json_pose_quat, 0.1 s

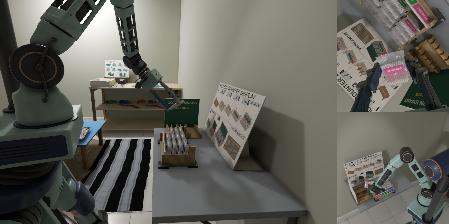R 490 203 204, 60 -33 -72, -46 59 -66, 56. Base. Camera 187 -548 400, 34 90 -28, 94 -35 3
{"arm": {"position": [0.490, 0.203, 0.204], "rotation": [0.234, -0.348, 0.861, -0.288], "gripper": 0.056}, "base": [0.000, 0.000, 0.000]}

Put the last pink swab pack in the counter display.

{"arm": {"position": [0.476, 0.209, 0.204], "rotation": [0.223, -0.475, 0.776, -0.349], "gripper": 0.054}}
